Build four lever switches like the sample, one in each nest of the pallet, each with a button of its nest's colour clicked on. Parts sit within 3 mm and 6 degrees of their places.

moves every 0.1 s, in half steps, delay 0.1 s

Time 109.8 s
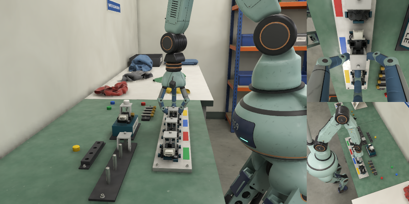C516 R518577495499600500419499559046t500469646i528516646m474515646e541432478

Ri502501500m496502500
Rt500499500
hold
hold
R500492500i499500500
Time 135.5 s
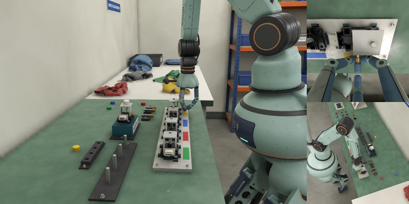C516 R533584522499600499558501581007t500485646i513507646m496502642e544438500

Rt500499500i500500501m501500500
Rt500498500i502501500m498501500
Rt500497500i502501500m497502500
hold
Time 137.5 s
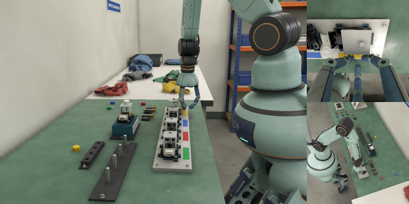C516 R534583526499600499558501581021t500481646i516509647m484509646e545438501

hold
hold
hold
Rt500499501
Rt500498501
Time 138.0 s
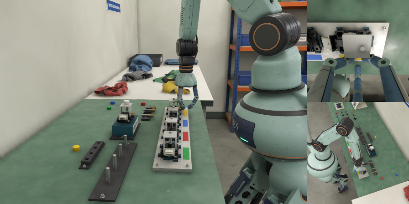C516 R532583526499600499558501581021t500482646i516509647m484509646e545438501

R502500500
R504498501
R504494501
R502484500t500499500i501501500m499501500
R496458499
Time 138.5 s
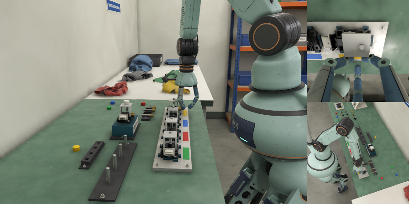C516 R533583526499600500558501581022t500480647i516509647m484509646e545438501

R490434498500500498500
R471418501
R446420505501500496500
R417444510499500496500
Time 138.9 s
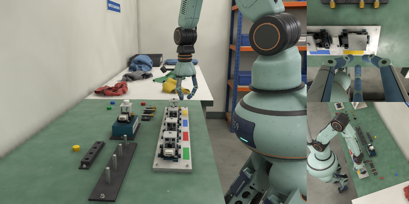C516 R530570526499600500558500581024t500480647i517510647m483510646e551430492

R394468512499500496500
R382490514499500496500
R378504513499500496500
R376518513499500496500
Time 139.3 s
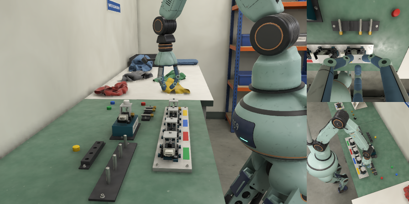C516 R509561529503600500558498581024t500480647i517510647m483510646e546432489

R384530512
R399546511500498498500
R417558508
R444564505500500500500
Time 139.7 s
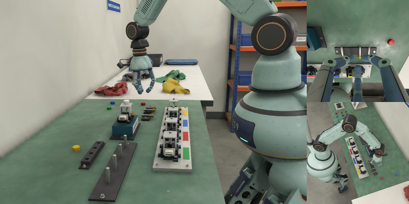C516 R485567531507600499558497581024t500480647i517510647m483510646e531445493

R473554503
R489536502
R498518500
R500506500
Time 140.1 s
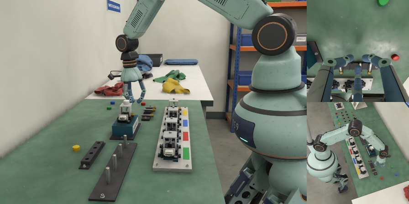C516 R476578532507600499558496581024t500480647i517510647m483510646e524456496

hold
hold
hold
B499499500
B491498500
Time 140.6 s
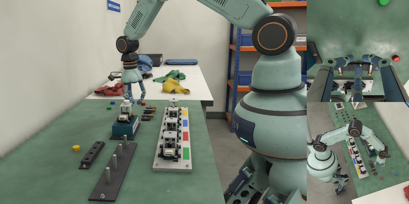C516 R476579532507600499558497581024t500480647i517510647m483510646e524456496

B476495500
B461493500
B452491500
B452491500
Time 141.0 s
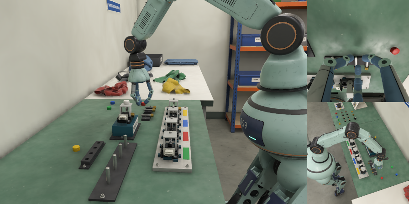C516 R487579536507600499558496581024t500480647i517510647m483510646e532456500

B459492500
B473495500
hold
hold
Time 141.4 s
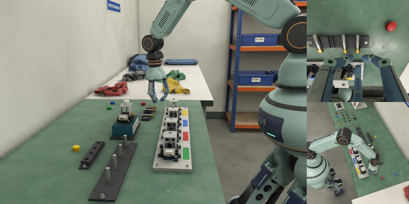C516 R503579541506600499558497581024t500480647i517510647m483510646e549456506

hold
hold
hold
hold
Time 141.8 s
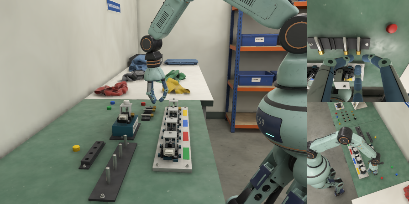C516 R501579541507600499558497581024t500480647i517510647m483510646e549456505

hold
R500518500
R502534502
R500536502
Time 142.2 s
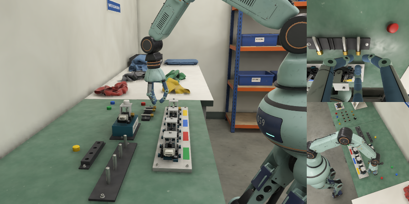C516 R502581541507600499558497581024t500480647i517510647m483510646e548457506

R498526502
R500518500
R502512500
R500506500
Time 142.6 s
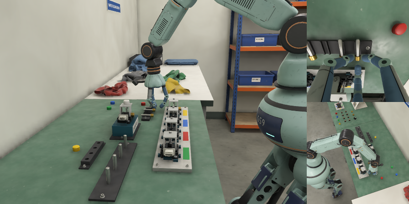C516 R502587541507600499558497581024t500480647i517510647m483510646e546461507

hold
hold
Rt500506500i496497500m503498500
hold
Rt500506500i496497500m504498500
